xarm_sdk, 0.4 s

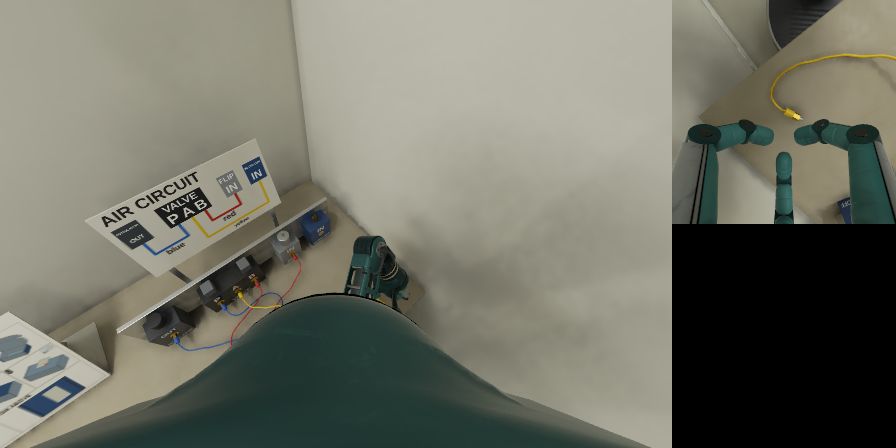R 347 -148 884, 0 0 -100, 44 90 0, 26, tips 0 -22 136, 19 11 137, -19 11 136. Base. Camera 99 0 1673, 53 0 -85, -1 -100 0
arm.set_servo_cartesian([347.4, -148.3, 883.9, 179.9, 0.1, 153.8])
arm.set_gripper_position(151)
arm.move_thumb(0.0, -21.5, 136.4)
arm.move_index(18.6, 10.7, 136.6)
arm.move_middle(-18.6, 10.7, 136.5)
base.move(0.0, 0.0, 0.0)

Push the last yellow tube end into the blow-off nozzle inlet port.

arm.set_servo_cartesian([344.7, -145.7, 835.6, 176.2, -0.2, 153.3])
arm.set_gripper_position(152)
arm.move_thumb(0.0, -21.5, 136.6)
arm.move_index(18.4, 10.6, 136.4)
arm.move_middle(-18.2, 10.4, 136.6)
